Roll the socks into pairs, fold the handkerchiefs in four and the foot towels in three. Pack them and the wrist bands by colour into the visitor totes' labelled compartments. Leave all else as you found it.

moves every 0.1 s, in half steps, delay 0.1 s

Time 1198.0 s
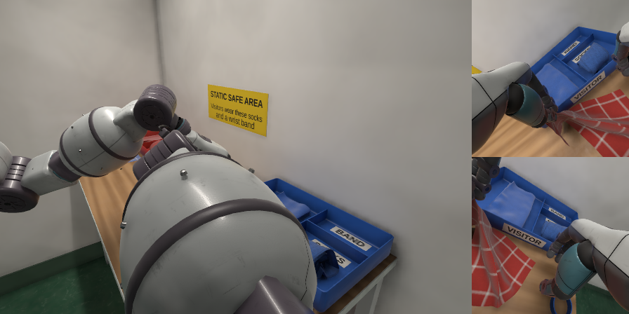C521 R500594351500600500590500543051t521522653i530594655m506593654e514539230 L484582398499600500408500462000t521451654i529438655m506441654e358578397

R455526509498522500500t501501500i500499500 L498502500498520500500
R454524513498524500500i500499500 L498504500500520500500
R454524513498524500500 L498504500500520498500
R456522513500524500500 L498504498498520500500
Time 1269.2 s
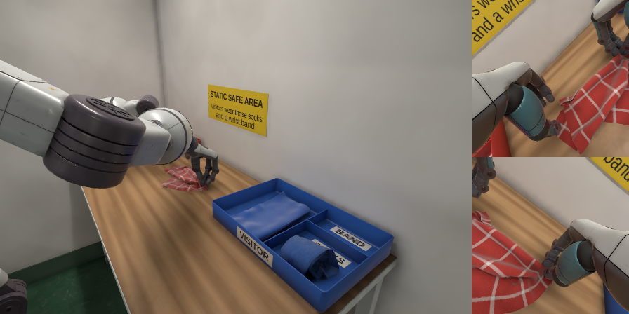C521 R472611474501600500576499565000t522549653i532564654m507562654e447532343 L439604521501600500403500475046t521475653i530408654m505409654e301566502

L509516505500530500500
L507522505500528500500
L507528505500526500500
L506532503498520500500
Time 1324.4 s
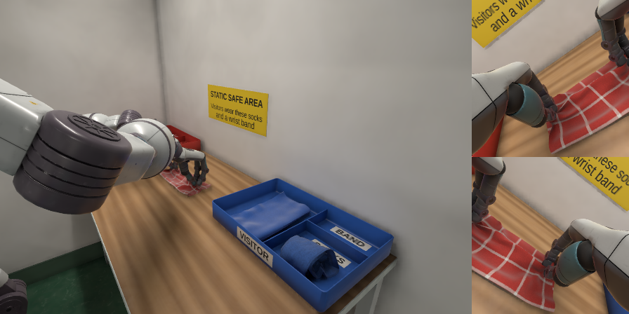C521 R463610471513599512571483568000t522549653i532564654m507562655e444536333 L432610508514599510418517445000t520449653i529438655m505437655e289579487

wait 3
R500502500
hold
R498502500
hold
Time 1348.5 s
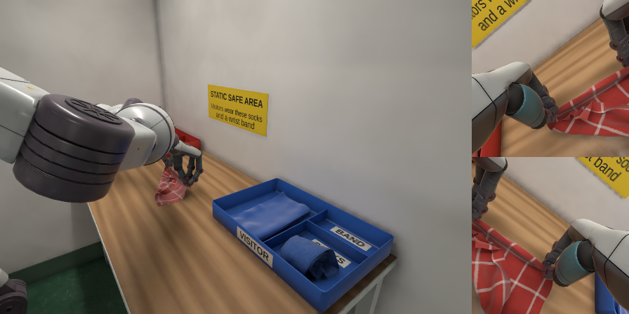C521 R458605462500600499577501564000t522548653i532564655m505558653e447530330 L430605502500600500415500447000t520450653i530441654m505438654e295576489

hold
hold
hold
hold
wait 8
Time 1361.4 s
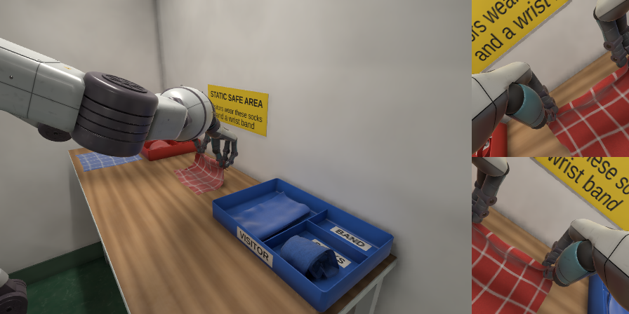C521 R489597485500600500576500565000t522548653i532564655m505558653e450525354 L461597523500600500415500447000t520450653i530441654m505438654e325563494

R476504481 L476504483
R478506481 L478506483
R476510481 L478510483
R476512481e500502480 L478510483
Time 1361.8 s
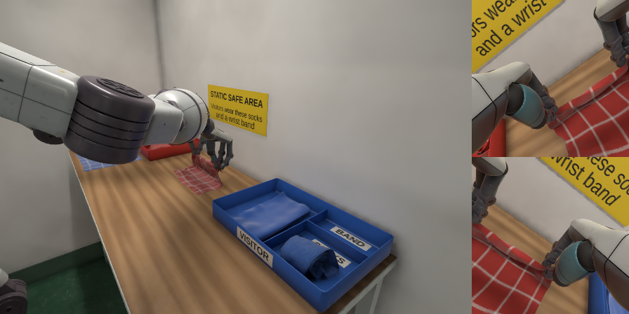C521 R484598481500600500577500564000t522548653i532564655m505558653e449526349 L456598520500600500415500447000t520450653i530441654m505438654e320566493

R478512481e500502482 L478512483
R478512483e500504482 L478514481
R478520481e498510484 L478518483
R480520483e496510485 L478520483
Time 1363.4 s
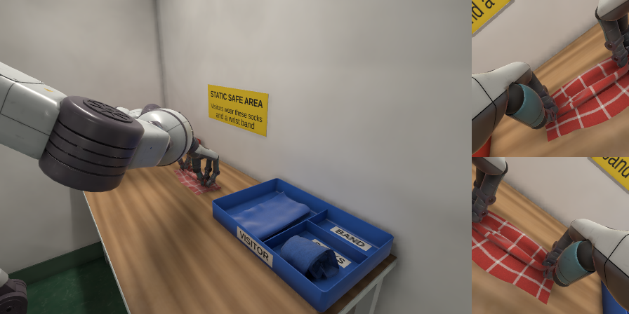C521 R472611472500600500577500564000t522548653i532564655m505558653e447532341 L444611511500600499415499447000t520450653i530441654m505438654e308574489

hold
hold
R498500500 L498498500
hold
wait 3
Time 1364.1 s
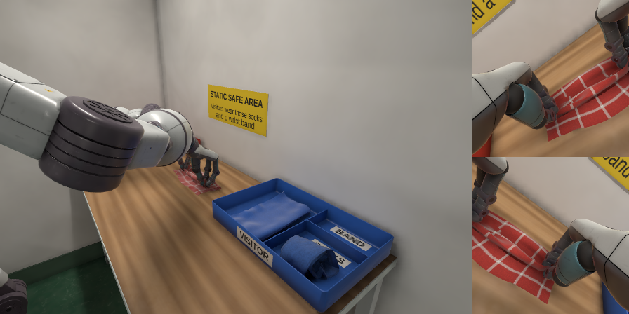C521 R472611472500600500577500564000t522548653i532564655m505558653e447533341 L444611511500600499415500447000t520450653i530441654m505438654e308574489

R502498500 L504498502
R504494502 L505494505
R507492507500502500500 L509490505
R509490509 L509490507
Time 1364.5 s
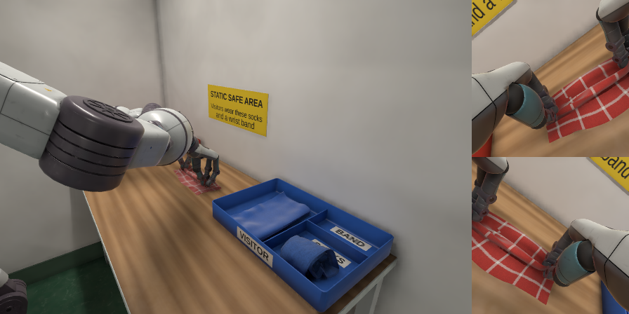C521 R473610473500600500577500564000t522548653i532564655m505558653e447532342 L445610511500600499415499447000t520450653i530441654m505438654e309573489

R511490509 L511490509
R513490508 L513490512502500498500
R513494508500502500500 L513494512
R511498507 L511500509500502500500
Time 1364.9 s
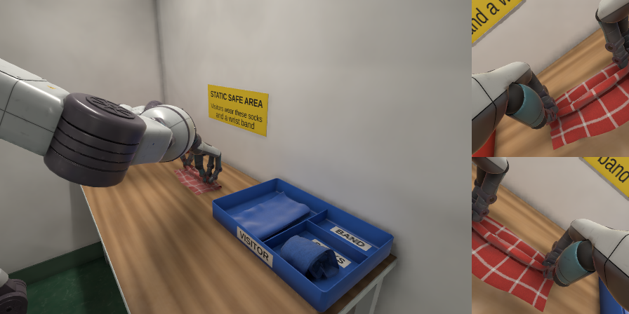C521 R475608474500600500577500563000t522548653i532564655m505558653e447531344 L448608514500600500415500447000t520450653i530441654m505438654e311572490

R507502507 L509504509
R505506507 L507506507
R502512502e499498506 L504510502
R500514500e500500504 L500512500
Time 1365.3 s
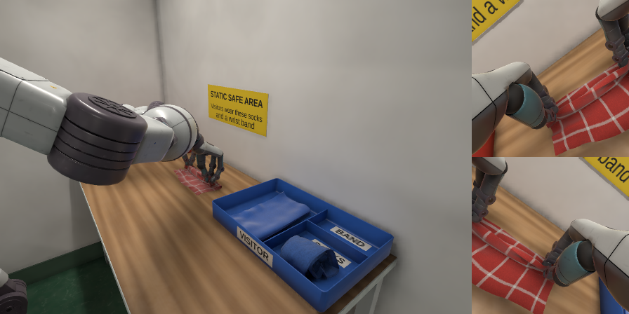C521 R476610476500600500578500563000t522548653i532564655m505558653e447532345 L449610515500600500414500448000t520450653i530441654m505438654e313571490

R498508500 L498510500
R496508500 L498510500
R498504500
hold
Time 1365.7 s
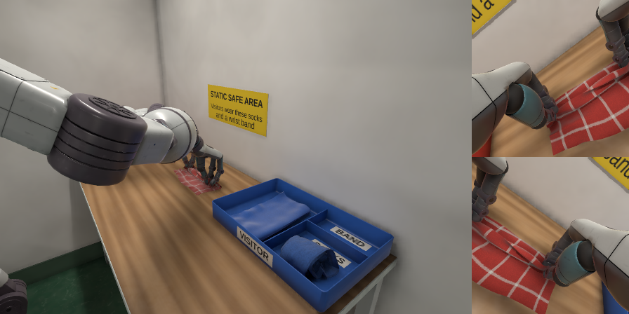C521 R476611475500600500578500563000t522548653i532564655m505558653e447532345 L449611515500600500414500448000t520450653i530441654m505438654e313572490

hold
hold
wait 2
R498498498 L497500496
R495496495 L493498493
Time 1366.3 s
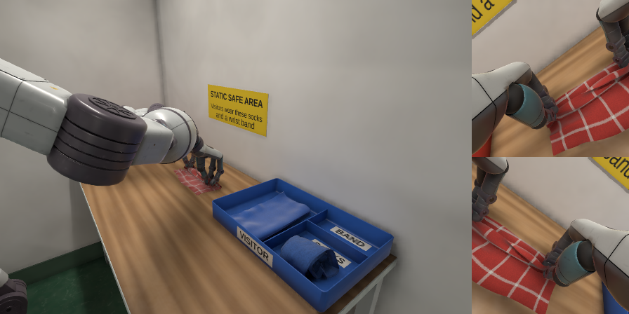C521 R476611475500600500578500563000t522548653i532564655m505558653e447532345 L449611515500600500414500448000t520450653i530441654m505438654e312572489

R491496491 L489498491
R487498490 L487498490
R487502488 L485504488
R487504490 L485504488
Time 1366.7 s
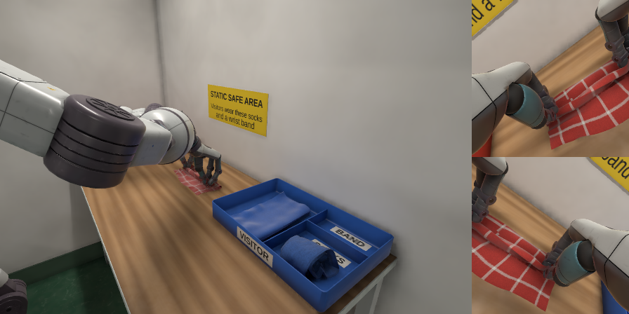C521 R473611473500600500578500563000t522548653i532564655m505558653e447532343 L446611512500600500414500448000t520450653i530441654m505438654e310573489

R491504493 L489504491
R495504495 L493504495
hold
R498502498
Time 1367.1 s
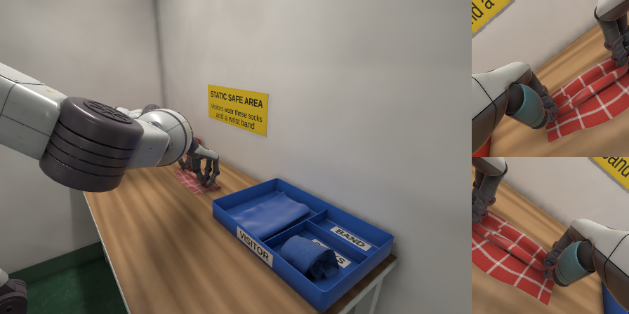C521 R472611472500600500578500563000t522548653i532564655m505558653e446533342 L444612511500600500414500448000t520450653i530441654m505438654e308574489

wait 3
R498500498t503527489i497481492m501496497 L498500498t505473489i499515493m502506496
R494500497t501507496i498503500m501511501 L495500495t503494496i500494501m501491499
R493500495t499483500i499519500m499530503 L493500495t502518501i501479502m500476501
R493500495t499473501i499525500m501532502 L493500495t503527501i502470500m500471501
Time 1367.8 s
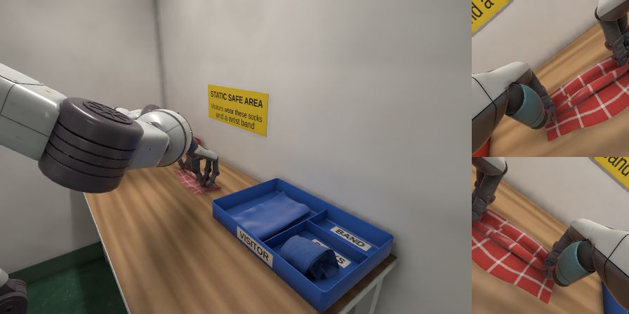C521 R471612472500600500578500563000t522549652i530567656m505565654e446533341 L444612510500600500414500448000t518450652i528436654m506432653e307574488

R493500495t500473501i499522499m501522499 L495500495t502526502i501475500m500479501
R493502495t500487500i500513499m501509499 L495500495i501486499e493498507
R495502495 L495500495
R495500495 L494498497
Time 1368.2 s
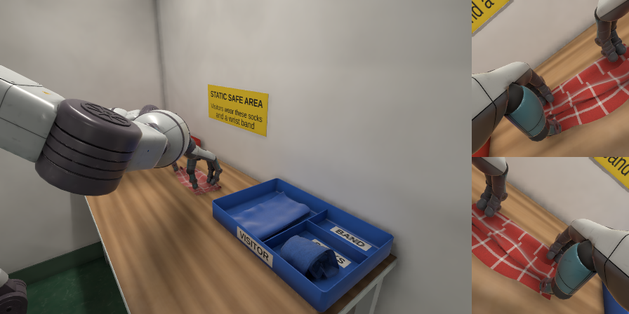C521 R470612471500600500578500563049t521523653i530592655m506593654e446534340 L442612509500600500414500448049t522477654i530408655m506407655e306574489

R493498495 L492498497
R493500495t500501500 L492500497
R495500495 L493502495
R495500495 L495500495
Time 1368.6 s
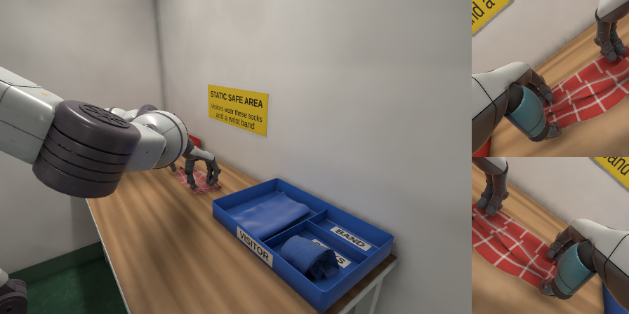C521 R468612470500600500578500563050t521523653i530593655m506593655e446534339 L441612509500600500414500448050t522478654i530407654m506407655e304575489

R495500495e502494496 L495500495
R493502495 L493500495500502502500
R493500495 L493500493
R493500495 L493500495500500500500
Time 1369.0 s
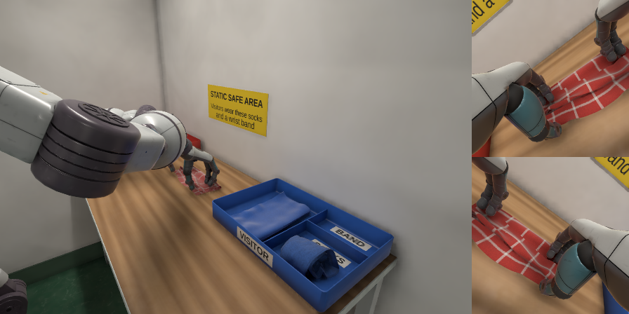C521 R467612469500600500578500563050t521523653i530593655m506593655e446533338 L440612508500600500414500449050t522478654i530407654m506407655e303575489

R495500495 L493502495
R495500495 L495500495
hold
hold
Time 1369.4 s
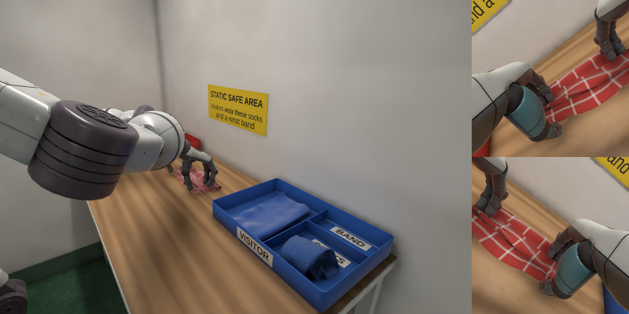C521 R466612468500600500578500563050t521523653i530593655m506593655e446533337 L438612507500600500414500449050t522478654i530407654m506407655e302575489

R500500500 L500500500
hold
R498500500
R494504497 L498506498
R490508497 L495510493
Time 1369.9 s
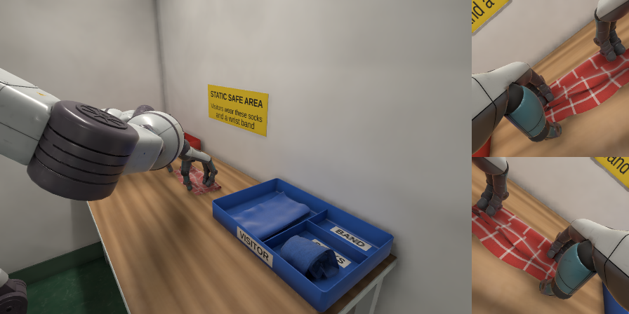C521 R465612468500600500578500563050t521523653i530593655m506593655e446534337 L438612507500600500414500449050t522478654i530407654m506407655e302575488

R483508490 L487510488
R478502485 L480504483
R474500481 L472502480
R470500478 L470502478
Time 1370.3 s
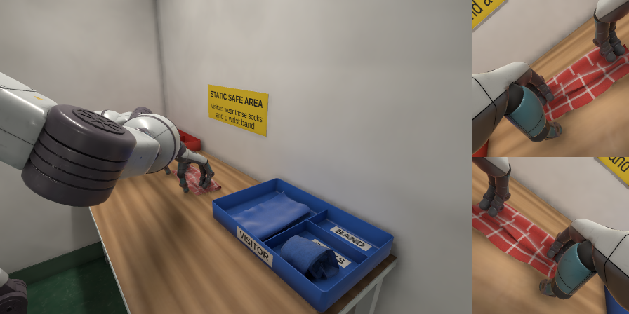C521 R461613465500600500578500563050t521523653i530593655m506593655e445535334 L434614503500600500414500449050t522478654i530407654m506407655e298577487

R470500478e500500482 L470500480
R472500479e500498482 L470500480
R470502480e498500482 L470502478
R470500480 L472498479
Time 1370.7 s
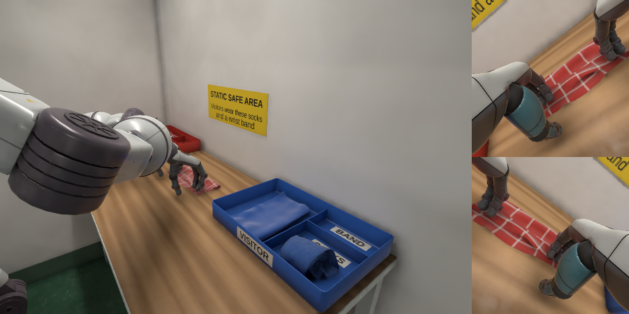C521 R455613461500600500578500563050t521523653i530593655m506593655e445535330 L428613499500600500414500449050t522478654i530407654m506407655e291579486

R472496479 L472496479
R476490481 L476488483
R482484486 L482484486
R485482490 L485482490
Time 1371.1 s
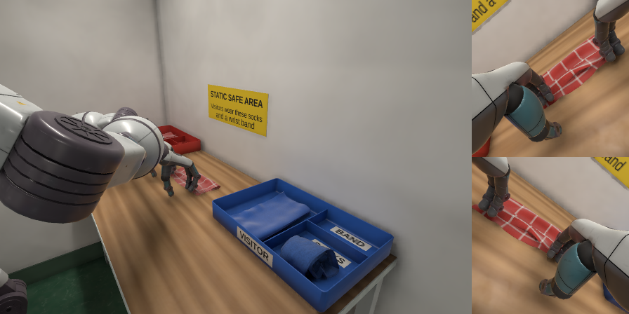C521 R450611457500600500578499563050t521523653i530593655m506593655e444535326 L423611495500600500414500449050t522478654i530407654m506407655e287580485

R489486493 L489484493
R493490495 L493488495
R495494495
R498496498
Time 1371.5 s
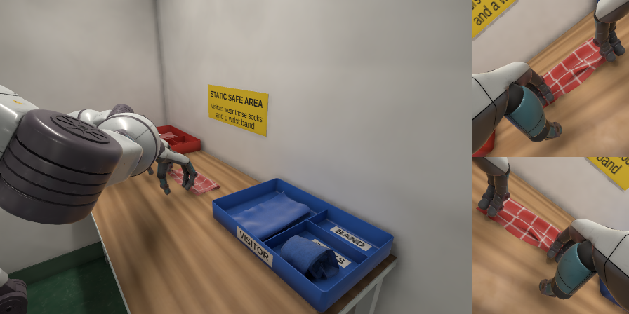C521 R448609455500600500578500563050t521523653i530593655m506593655e444535325 L421609494500600500414500449050t522478654i530407654m506407655e286580486

hold
hold
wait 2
L500498500
R500498500
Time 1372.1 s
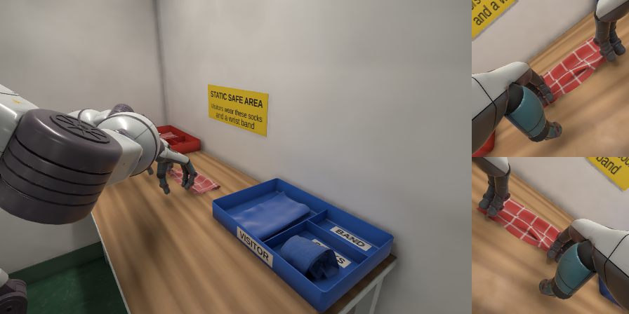C521 R448609455500600500578500563050t521523653i530593655m506593655e444534325 L421609494500600500414500449050t522478654i530407654m506407655e286580486

L500498500
hold
hold
R511498509t500502500i500498500m500498500 L509498507t500496500i500501500m500502500
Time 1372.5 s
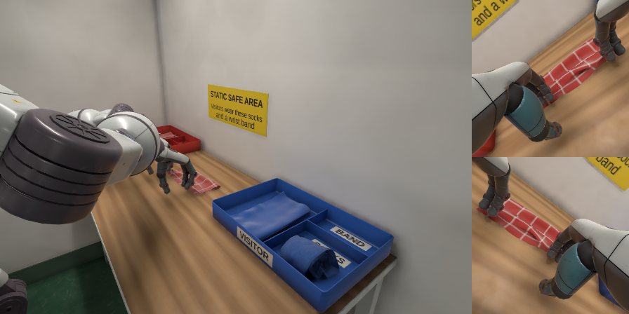C521 R448608455500600500578500563050t521523653i530593655m506593655e444534325 L421608494500600500414500449050t522478654i530407654m506407655e286580486

R522496517500498500500t500505500i500495500m500494500 L522496517t500493500i500505500m500506500
R533492526500496500500t500508500i500491500m500491500e510486519 L533492526500502500500t500493500i500508500m500509500
R541492531500494500500t500510500i500495500m500494500e511484524 L539492531t500494500i500510500m500506500
R544492536500494500500t500503500i500495500m500494500e511486527 L542492533t500495500i500504500m500506500
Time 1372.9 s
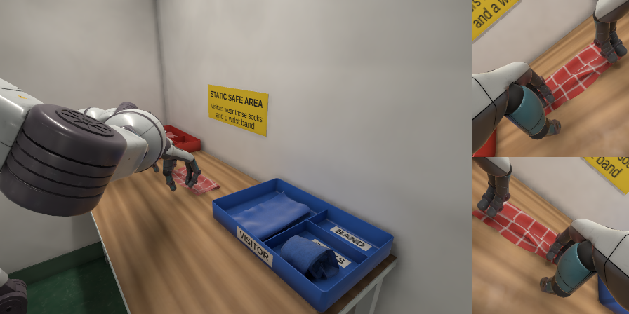C521 R454607460500600500576500565034t522531653i530586655m506585655e446532329 L427607499500600500414500449035t522470654i530415654m506415655e292578488

R544496536500496500500t500503500i500495500e509490529 L544496536t500495500i500503500
R544500534i500497499m500499499 L546498536t500497499i500502500m500502499
R546502536t501510498i500494499m500497499 L546502536t500491498i500507499m500503499
R546508536t500501500i500499500m500499500 L544506536t499499500i499500500m500501500
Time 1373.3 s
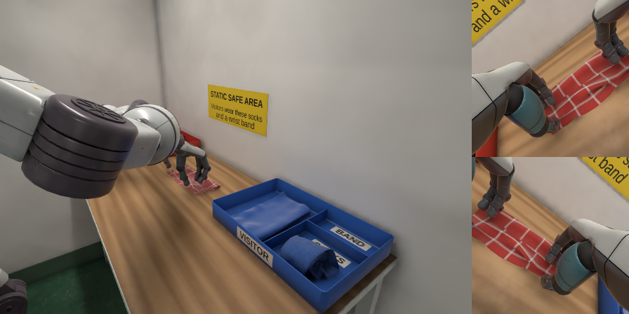C521 R463607467500600499575501566026t522535653i530581654m506582654e447531336 L437607506499600500414499449024t522464653i530420654m506419654e301575489

R544510534t500503499i500498500m500498500 L542510535t500496499i500502499m500502500
R535514526t499497501i500502501m500501501 L535514526t500503501i500497501m500499501
R524518519m500501500e500502520 L524520517m500499500
R511522509e499504510 L509524507
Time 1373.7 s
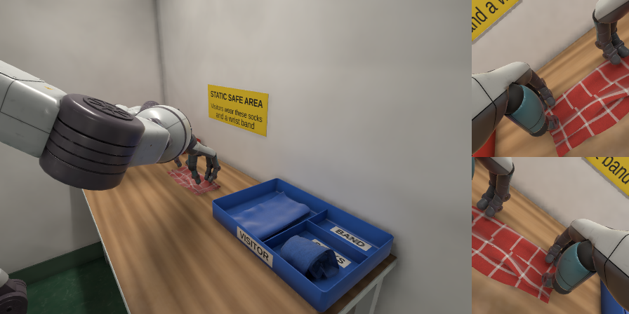C521 R471610473500600499575501566025t522535653i530581655m506581655e447532342 L444610512499600500414499449024t522464653i530419655m506419655e308573490

R502520502e496506503 L502522502
R498514500 L500510500500502498500
Lt500501500
R500502498
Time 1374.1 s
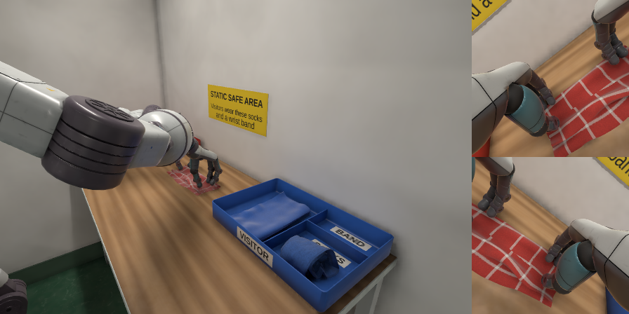C521 R471613474500600500575500566026t521535653i530581655m506582654e447532343 L445612512500600500413500450026t522465653i530418655m506419654e308573489

hold
hold
L500500500
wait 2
R500502500 L500502500
hold
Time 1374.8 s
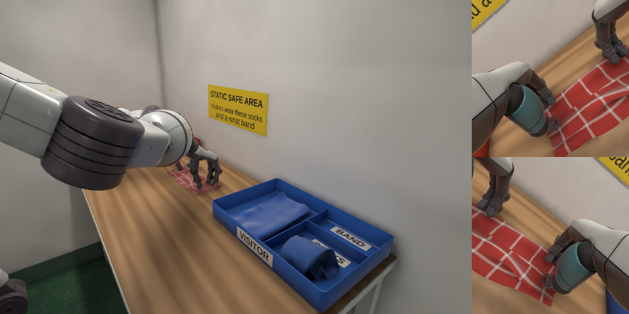C521 R471613473500600500575500566026t521535653i530581655m506582654e447533342 L444613512500600500413500450027t522465653i530418655m506419654e308573489

R500502500 L500502500
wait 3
R500502500 L500502500
L500504500
R500504500
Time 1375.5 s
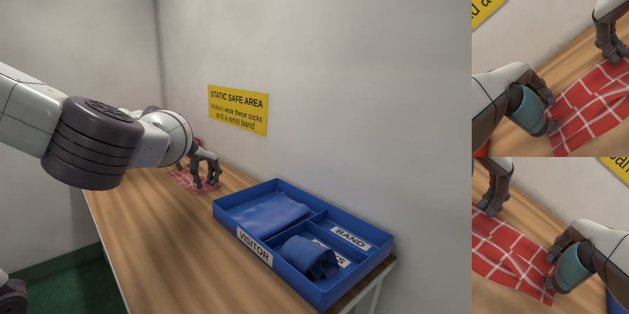C521 R471613473500600500575500566026t521535653i530581655m506582654e446533343 L444613512500600500413500450027t522465653i530418655m506419654e308573489

L500502500
R500504500 L500502500
L500504500
R500504500 L500504500
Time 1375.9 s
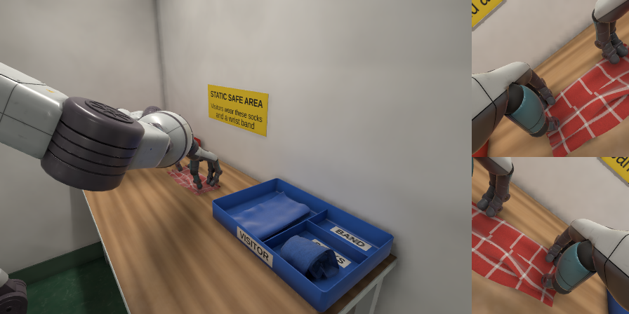C521 R471614473500600500575500566026t521535653i530581655m506582654e446533343 L444614512500600500413500450027t522465653i530418655m506419654e308573489

hold
hold
hold
L497502496
L495502495
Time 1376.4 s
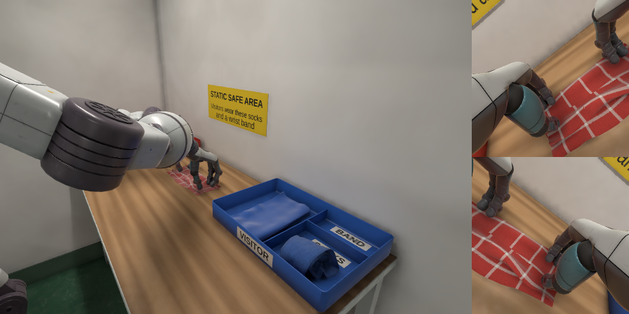C521 R471614473500600500575500566026t521535653i530581655m506582654e446533343 L444614512500600500413500450027t522465653i530418655m506419654e307574489

R498502500 L495502495
hold
R500502500
Rt500499500
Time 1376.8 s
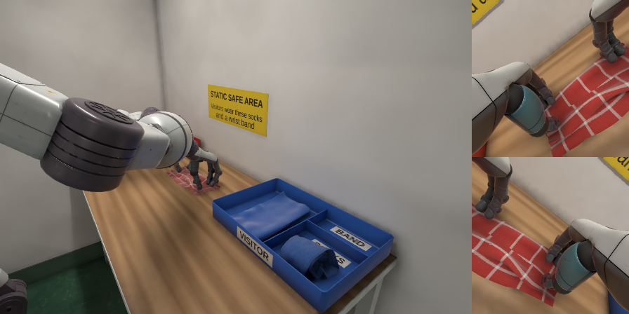C521 R471614473500600500575500566026t521535653i530581655m506582654e446533343 L443615511500600500413500450027t522465653i530418655m506419654e307574489

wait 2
L500502500
R500502500
R500504500 L500504500
hold
L500506500i500501499
hold
Ri500500499 L500504502
Rt501498500
hold
Li500499501
Rt500501500 Lt499501500
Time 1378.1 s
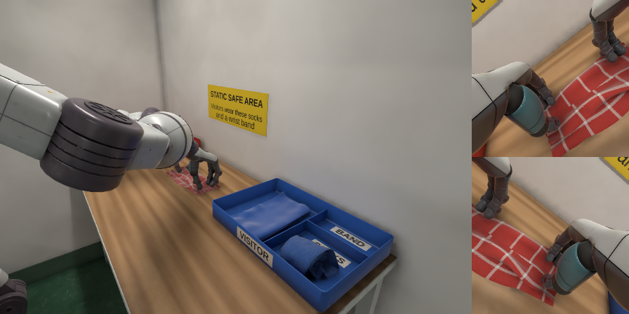C521 R471614473500600500575500566026t521535653i530581654m506581654e446533343 L443615511500600500413500450026t522465653i530419655m506419654e307574489

Rt501506499i500497499m500498499
Rt501505499i500498499m500499499 L500504500t499504500i500496500m500497500
R500502498500498502500t500496500i500505500m500506500 L500504500500500502500t499508500i500492500m500494500
Rt500483501i500515501m500515501 L498504500t500513500i500487500m500491500
R500502498t500478501i500518501m500517501 L498502500500500502500t500517499i500483499m500489500
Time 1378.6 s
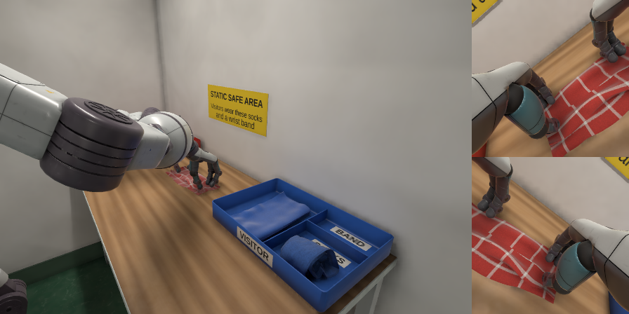C521 R471614473499600499574501567033t522533652i530586654m506587654e446533342 L443615511499600500413499450039t521472653i530413654m506413654e307574489

R498502498t500483501i500513501m500515501 L496502498t501518499i500481499m500489500
R496502498t500488500i500509500m500511500 L496504498t500512499i500484499m500491500
Ri500506500m500508500 Lt500502501i500496501m500493501
R498502498t500499500i500502500m500505501 L498504500t500496501i500504501m500494501
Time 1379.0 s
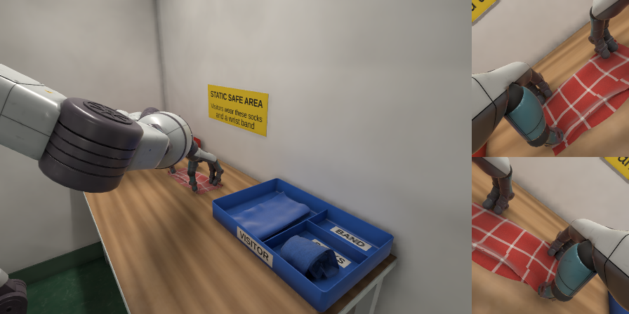C521 R470614473499600500574501567066t521514653i530601654m506602654e446533342 L442615511499600500413499450070t521488652i530394654m506402654e306574488

R498502498t500502500i500499500 L498504500t500494501i500504501m500499501
R498504498t500505500 L496504500t501491500i500505500m500503500
Rt500509500i500496500m500498500 L496504498t501487499i500506500m500505500
R498506498t500513499i500493500m500495500 Li500506500m500505500
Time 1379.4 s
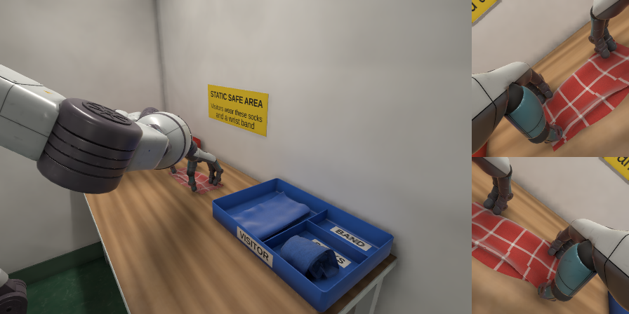C521 R470614472500600500574500567062t522519653i530599654m506604654e446533341 L442615510499600500413499450056t522479653i530401654m506404654e306574488

R496504498t501512499i500493500 L498504500m500504500
R496504498t500507500m500495500 L496504500t500498500i500503500m500504500
R496504498t500502500i500497500m500496500 L496504498t500501500
Rt500499500m500496500 L496504498m500502500
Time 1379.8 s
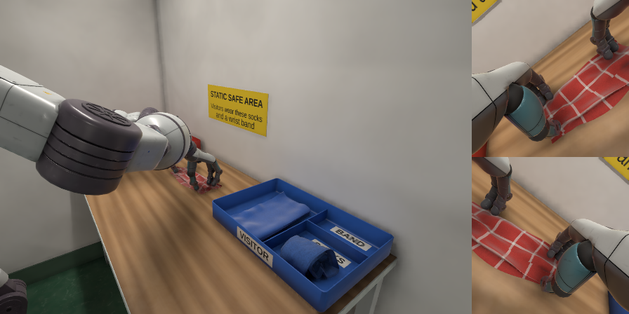C521 R469614472500600500574500567045t522530653i530593654m506598654e446534341 L441615510499600500413499450046t522472652i530404654m506409654e305575488

R498502498m500497500 L496504498m500502500
R496502498t500498500 L496504500t499502501m500501500
R496504498 L496504500
R496504498 L496504500
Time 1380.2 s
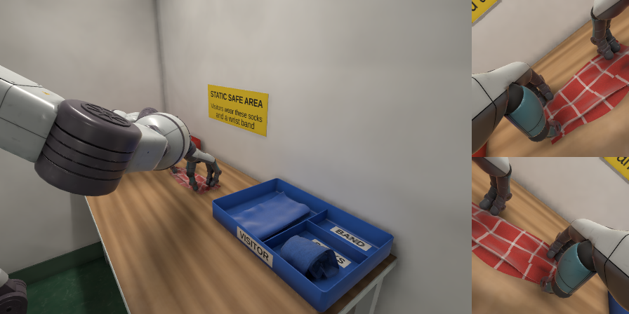C521 R469614471500600500574500567045t522528652i530592654m506595654e446534340 L441615510499600500413499450046t521474653i530404654m506410654e304575488

R496502498t500499501i500501500 L496504500m500501500
R496502498t500498501 L494506499
R498504498
R498504498 L494504497
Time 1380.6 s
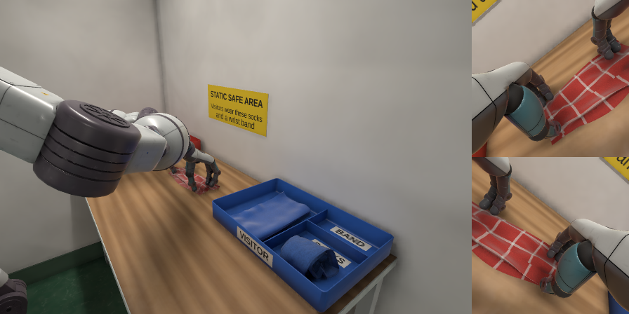C521 R468614471500600500574500567048t522526653i530593655m506595654e446534340 L440615509499600499413499450046t521474653i530405654m506411654e304575488

hold
R498502498
hold
R500504500
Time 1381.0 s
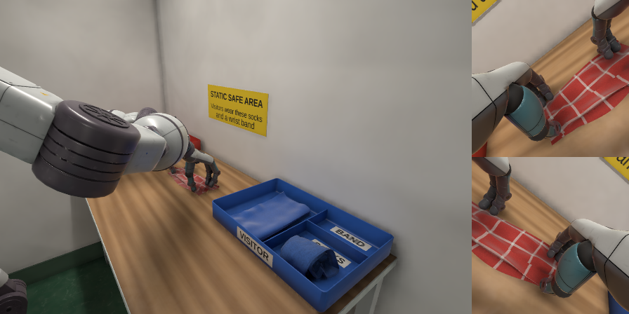C521 R468614470499600500574501567048t522526653i530593654m506595654e446534339 L440615509499600499413499450046t521474653i530405654m506411654e304575488

hold
Rt500499500m500500501 Lm500499500
R500502500t500493500i500505500m500504501 Lt500507500i500496500m500493500
Rt500486500i500511500m500510501 Lt500514500i500491500m500486500
R500502500500502500500t500484500i500513500m500512500 L498504500t500516500i500489500m500484500
Rm500511500 Lt500513500i500490500m500487500
